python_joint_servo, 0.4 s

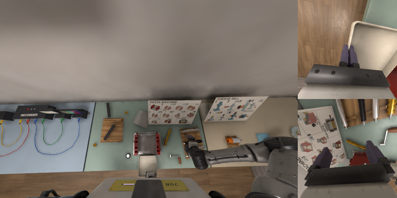R joints 40 59 -124 130 -11 -76 21, 176 -286 1104, 38 -10 -92, -92 0 -38, 94. L joints -22 7 -75 76 -22 -79 -5, -71 8 926, -1 24 -97, 100 2 -1, 2. Torso joints 752. Base. Head 0 69. Camera 216 0 1876, 36 0 -93, 0 -100 0
right.servo_j([0.690, 1.034, -2.158, 2.267, -0.189, -1.320, 0.361])
right.gripper.move(0.094)
left.servo_j([-0.380, 0.119, -1.303, 1.324, -0.387, -1.375, -0.094])
left.gripper.move(0.002)
torso.move(0.752)
base.move(0.000, 0.000, 0.000)
head.move(0.002, 1.200)

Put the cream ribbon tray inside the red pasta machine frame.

left.servo_j([-0.314, 0.111, -1.258, 1.326, -0.343, -1.385, -0.151])
left.gripper.move(0.000)
head.move(0.005, 1.200)
